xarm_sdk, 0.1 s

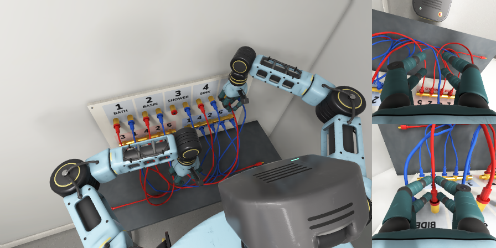R 534 -195 313, 1 0 -100, 3 100 0, 2, tips 19 -10 132, 19 8 131, -19 12 130, -19 -11 131. L 333 56 240, 0 4 -100, -22 98 4, 28, tips 19 22 131, 19 -22 131, -19 -23 131, -19 22 131. Base. Camera 52 144 970, 55 -18 -82, -29 -96 1
right.set_servo_cartesian([533.5, -195.2, 312.9, 179.8, 0.6, 178.3])
right.set_gripper_position(16)
right.move_thumb(18.9, -10.2, 131.7)
right.move_index(18.6, 8.1, 131.3)
right.move_middle(-18.6, 12.0, 130.2)
right.move_ring(-18.6, -11.1, 130.6)
left.set_servo_cartesian([333.5, 56.0, 240.0, 178.0, 0.2, -167.5])
left.set_gripper_position(216)
left.move_thumb(18.5, 22.2, 131.2)
left.move_index(18.6, -22.3, 130.9)
left.move_middle(-18.6, -22.5, 130.9)
left.move_ring(-18.6, 22.3, 131.3)
base.move(0.0, 0.0, 0.0)

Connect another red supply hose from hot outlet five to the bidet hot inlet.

right.set_servo_cartesian([530.9, -195.7, 314.2, 179.8, 0.4, 178.3])
right.set_gripper_position(134)
right.move_thumb(19.0, -22.2, 131.7)
right.move_index(18.6, 22.1, 131.3)
right.move_middle(-18.6, 22.0, 131.2)
right.move_ring(-18.6, -22.1, 131.6)
left.set_servo_cartesian([332.3, 55.8, 240.4, 178.0, 0.2, -167.5])
left.set_gripper_position(214)
left.move_thumb(18.5, 22.7, 131.5)
left.move_index(18.6, -22.8, 131.4)
left.move_middle(-18.6, -22.2, 130.9)
left.move_ring(-18.6, 22.2, 131.2)
base.move(-0.1, 0.0, 0.0)
